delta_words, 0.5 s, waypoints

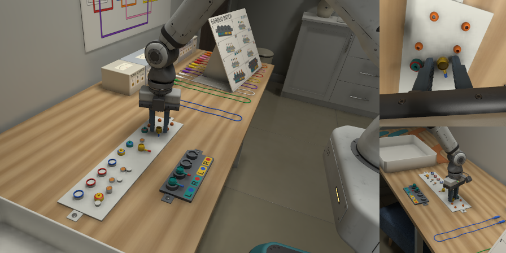R -48 441 699, 0 100 0, 100 0 -3, 27. Base. Camera 464, 5 52 85, 100 -10 0

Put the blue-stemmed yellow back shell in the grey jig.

R up 5 tipaway 0 close 11 B500500500
